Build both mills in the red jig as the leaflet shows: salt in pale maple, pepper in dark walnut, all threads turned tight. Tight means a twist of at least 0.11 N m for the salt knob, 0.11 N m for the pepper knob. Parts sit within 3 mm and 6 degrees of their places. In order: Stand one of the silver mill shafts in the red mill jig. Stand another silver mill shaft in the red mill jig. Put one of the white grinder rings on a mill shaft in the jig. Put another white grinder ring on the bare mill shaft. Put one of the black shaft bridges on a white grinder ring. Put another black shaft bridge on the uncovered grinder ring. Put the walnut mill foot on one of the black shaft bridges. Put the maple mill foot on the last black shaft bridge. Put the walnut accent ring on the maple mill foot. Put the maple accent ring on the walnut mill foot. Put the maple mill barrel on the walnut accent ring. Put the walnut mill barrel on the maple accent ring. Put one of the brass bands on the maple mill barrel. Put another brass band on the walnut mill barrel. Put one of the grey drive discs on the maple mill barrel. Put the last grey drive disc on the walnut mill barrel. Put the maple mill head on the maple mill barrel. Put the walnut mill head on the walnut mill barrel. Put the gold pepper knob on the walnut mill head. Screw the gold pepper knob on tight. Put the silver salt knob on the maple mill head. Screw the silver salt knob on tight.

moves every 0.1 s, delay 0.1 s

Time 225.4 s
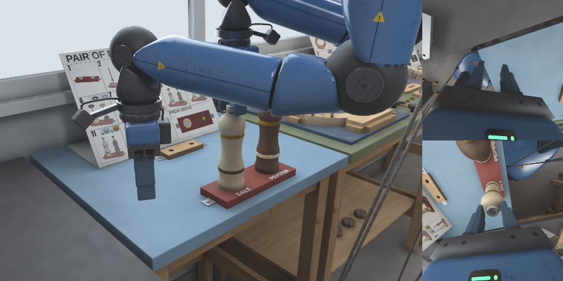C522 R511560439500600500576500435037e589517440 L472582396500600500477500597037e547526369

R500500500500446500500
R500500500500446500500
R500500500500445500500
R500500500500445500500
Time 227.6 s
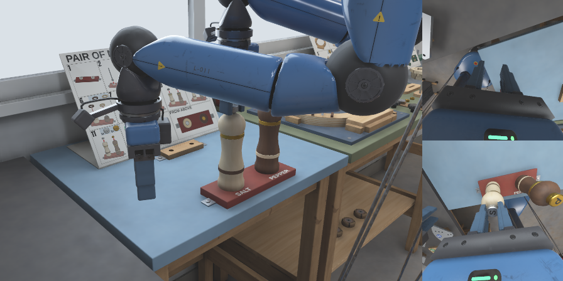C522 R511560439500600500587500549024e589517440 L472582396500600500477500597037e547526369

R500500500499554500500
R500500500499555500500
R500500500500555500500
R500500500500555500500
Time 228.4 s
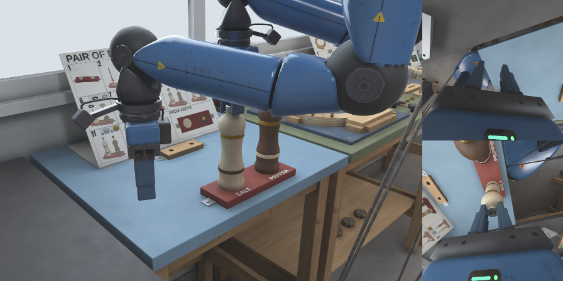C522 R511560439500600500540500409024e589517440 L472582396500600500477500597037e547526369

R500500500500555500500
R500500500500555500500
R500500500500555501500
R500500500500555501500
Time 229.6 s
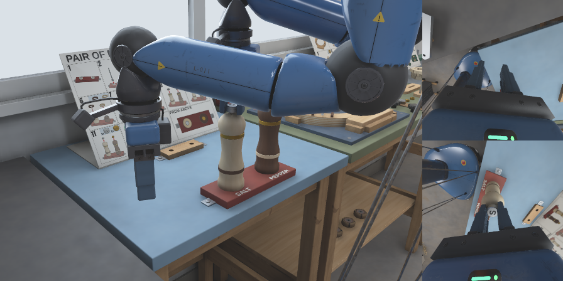C522 R511561439500600500413500549024e589517440 L472582396500600500477500597037e547526369

R500499500500555500500
R500499500500551500513
R500499500500533501500
R500499500500514500500
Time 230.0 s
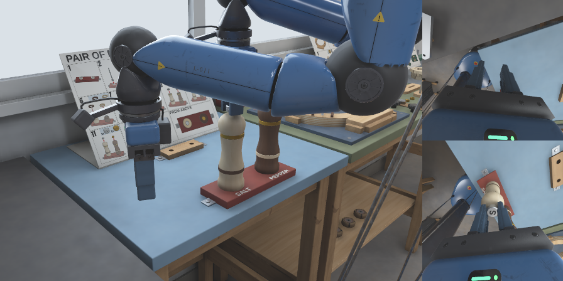C522 R511561439500600500472500596024e589517440 L472582396500600500477500597037e547526369

hold
hold
hold
hold
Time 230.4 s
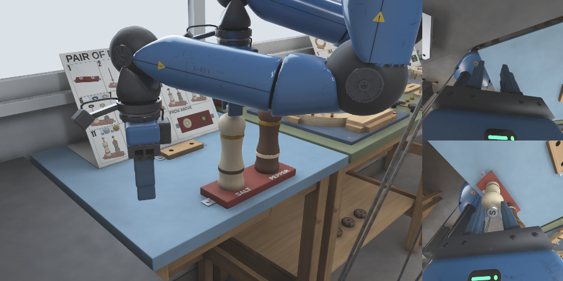C522 R511560439500600500478500598037e589517440 L472582396500600500477500597037e547526369

hold
R501500500500477500500
R501500500500454500500
R500500499500446500500
R500500499500445500500
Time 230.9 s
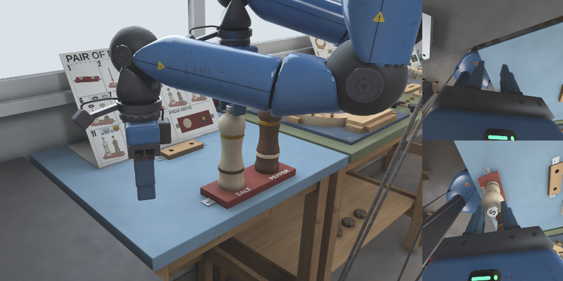C522 R511560439500600500430500572037e589517440 L472582396500600500477500597037e547526369

R500500500500445500500
R500500500500445500500
R500500500500446500500
R500500500500446500500
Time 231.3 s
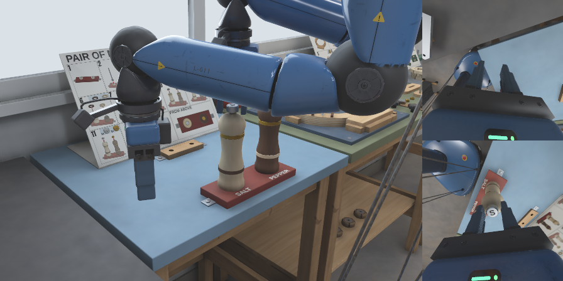C522 R511561439500600500400500496037e589517440 L472582396500600500477500597037e547526369

R500499500500445500500
R501499500500445500500
R501500500500446500500
R500500500500445500500
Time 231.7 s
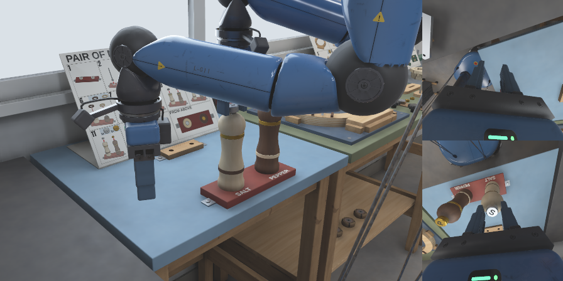C522 R511560439500600500435500424037e589517440 L472582396500600500477500597037e547526369

R500500500500445500500
R500500500500446499500
R500500500500446499500
R500499500500445500500
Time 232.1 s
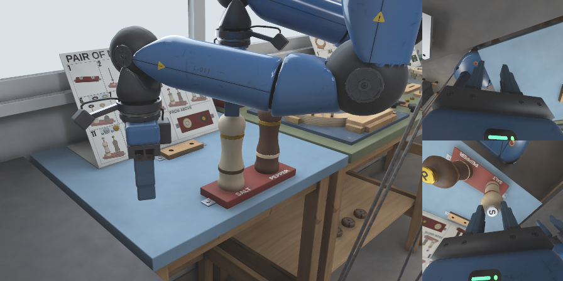C522 R511561439500600500513500401037e589517440 L472582396500600500477500597037e547526369

R500499500500445500500
R500500500500445500500
R500500500500445500500
R501500500500445500500
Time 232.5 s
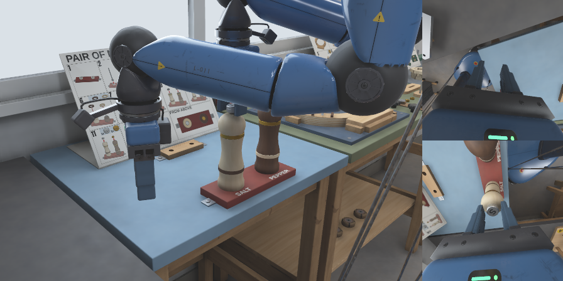C522 R511561439500600500582500443037e589517440 L472582396500600500477500597037e547526369

R501500500500446500500
R500500500500446500500
R500499500500445500500
R500499500500445500500
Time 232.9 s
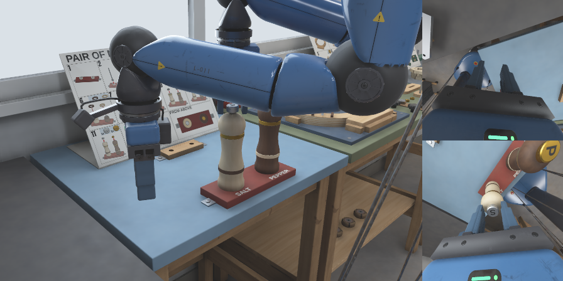C522 R511561439500600500597500522037e589517440 L472582396500600500477500597037e547526369

R500500500500446500500
R500500500500445500500
R500500500500445500500
R500500500500449500478
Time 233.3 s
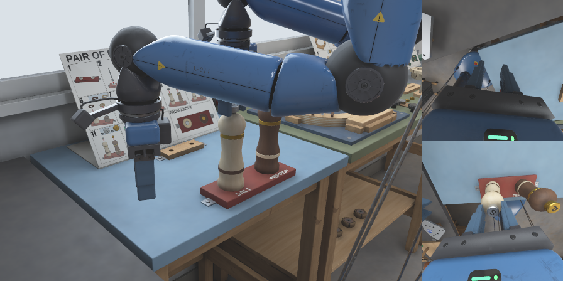C522 R511561439500600500549499587037e589517440 L472582396500600500477500597037e547526369

R500500500500467500500
R500499500500486500500
hold
hold
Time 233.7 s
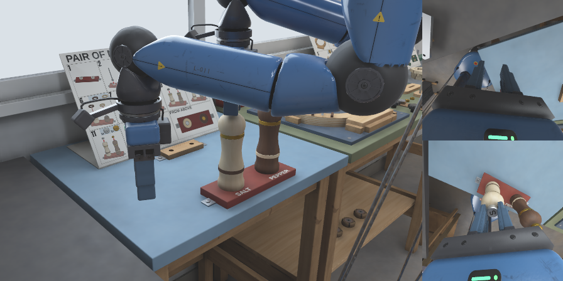C522 R511561439500600501520499598024e589517440 L472582396500600500477500597037e547526369

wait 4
R501499500
hold
hold
R500499500500523500500
R500499500500546500500
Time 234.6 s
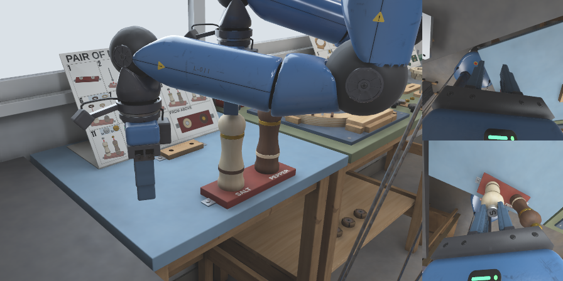C522 R511560439500600500525500597024e589517440 L472582396500600500477500597037e547526369

R500499500500554500500
R500499499500554500500
R500499499500554500500
R500500500500555501500
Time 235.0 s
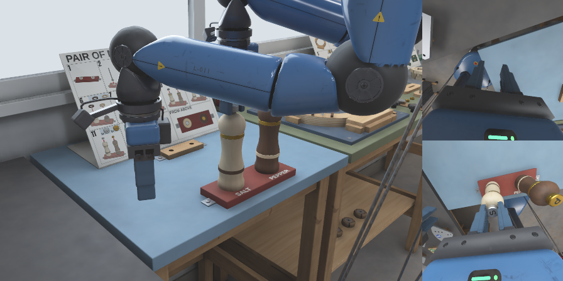C522 R511560439501600500587499549024e589517440 L472582396500600500477500597037e547526369

R500500500500555501500
R500500500500555500500
R500499500500554500500
R500499500500555500500
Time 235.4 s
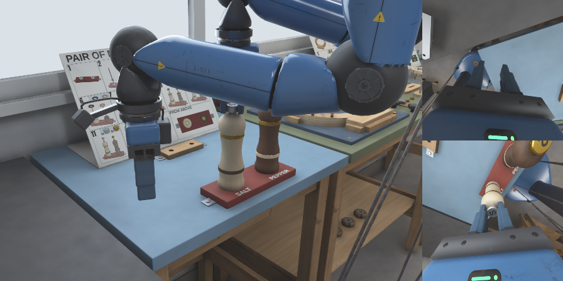C522 R511560439500600500595500468024e589517440 L472582396500600500477500597037e547526369

R500499500500555500500
R500499500500555500500
R501500499500554501500
R500500499500554501500
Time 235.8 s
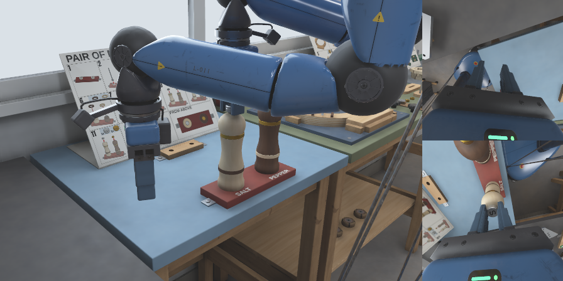C522 R511560439500600500540500408024e589517440 L472582396500600500477500597037e547526369

R500499500500555500500
R500499500499555500500
R500499500499555500500
R500500500500555500500
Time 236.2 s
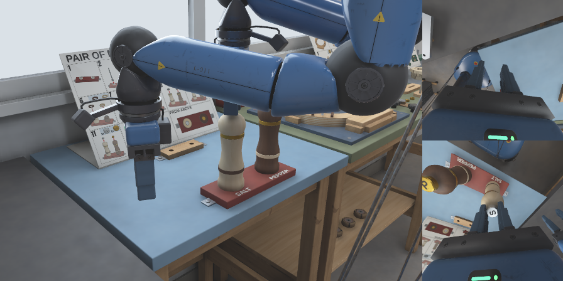C522 R511560439500600500460500409024e589517440 L472582396500600500477500597037e547526369

R501500500500555500500
R501500500500554500500
R500499500500554500500
R500499500500555500500
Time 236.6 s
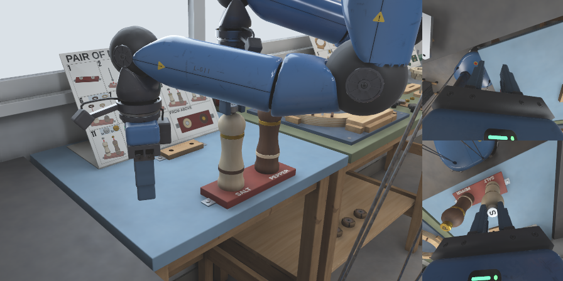C522 R511561439500600500405500468024e589517440 L472582396500600500477500597037e547526369

R500499500500555500500
R500499500500555500500
R500499500500555500500
R501500499500555500500
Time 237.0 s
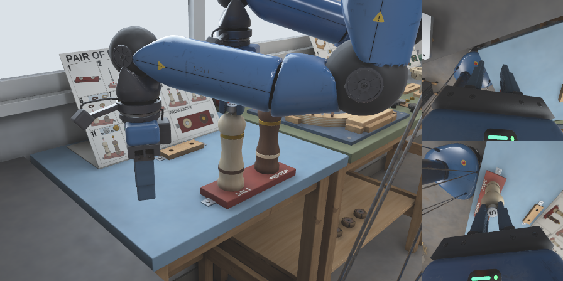C522 R511561439500600500413500549024e589517440 L472582396500600500477500597037e547526369

R501499499500555501500
R500499500500551500513
R500499500500533500500
R500500500500513500500
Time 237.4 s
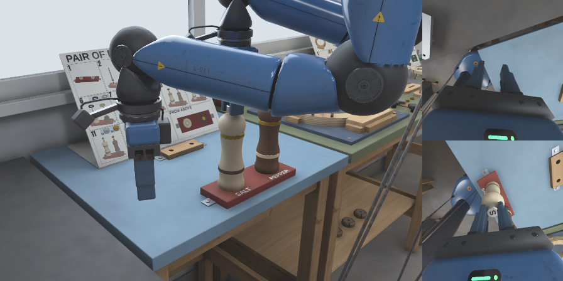C522 R511561439500600500472500596024e589517440 L472582396500600500477500597037e547526369

R501500500500504500500
hold
hold
R500500500
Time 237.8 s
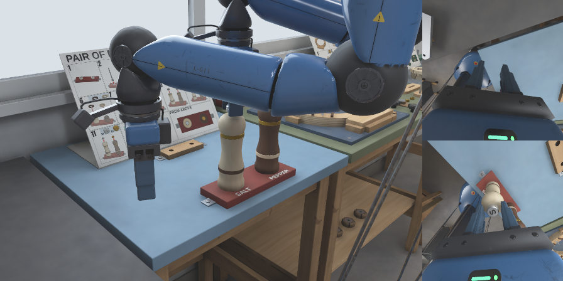C522 R511561439500600500478500598037e589517440 L472582396500600500477500597037e547526369

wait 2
R500499500500478500500
R500499500500456500500
R500500500500449500500
R500500500500449500500
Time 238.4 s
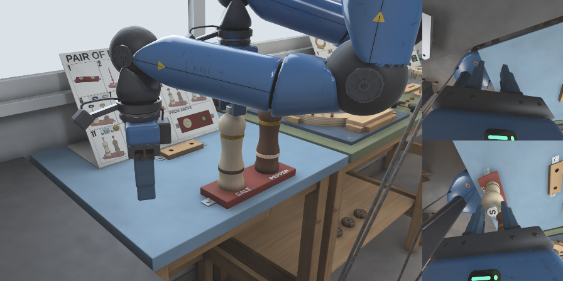C522 R511561439500600500432500574037e589517440 L472582396500600500477500597037e547526369

R500500500500449500500
R500500500500449500500
R500500499500449500500
R501499499500449500500
